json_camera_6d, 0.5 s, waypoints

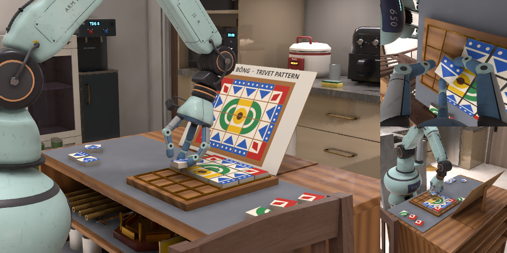R -23 73 1258, -35 94 -7, 85 34 41, 46, tips 0 -27 145, 30 14 146, -30 14 146. Base. Camera 418, 0 -98 -21
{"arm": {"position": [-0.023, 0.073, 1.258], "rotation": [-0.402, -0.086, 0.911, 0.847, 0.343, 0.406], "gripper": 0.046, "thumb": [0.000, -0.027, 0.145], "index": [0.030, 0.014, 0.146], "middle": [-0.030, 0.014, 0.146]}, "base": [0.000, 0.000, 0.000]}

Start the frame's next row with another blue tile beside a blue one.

{"arm": {"position": [-0.064, 0.071, 1.283], "rotation": [-0.613, -0.076, 0.786, 0.707, 0.390, 0.589], "gripper": 0.031, "thumb": [0.000, -0.027, 0.145], "index": [0.021, 0.012, 0.144], "middle": [-0.021, 0.012, 0.144]}, "base": [0.000, 0.000, 0.000]}
